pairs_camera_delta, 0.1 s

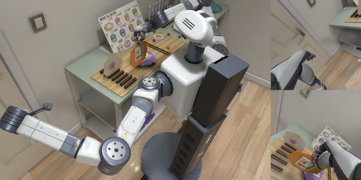R 20 -287 1205, -10 64 76, -77 -54 35, 0, tips 15 42 123, 23 52 126, 7 52 125, -10 42 56, -22 42 51. L -420 158 813, -1 69 72, 58 59 -55, 96, tips 15 12 123, 21 -106 124, 4 -106 125, -13 -107 122, -28 -104 102. Base. Camera 925, 1 -69 -72

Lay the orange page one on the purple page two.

R: position x=+30 y=-30 z=+25 rotation rx=-2.5 ry=+1.4 rz=+1.1 thumb thumb_x=+9 thumb_y=+47 thumb_z=-38 index index_x=-7 index_y=-28 index_z=-17 middle middle_x=-3 middle_y=-25 middle_z=-17 ring ring_x=+0 ring_y=+0 ring_z=+0 little little_x=+0 little_y=+0 little_z=+0 | L: position x=+0 y=+0 z=+0 rotation rx=-0.1 ry=+0.0 rz=+0.0 | base forward=+0 left=+0 turn_left=+0.0
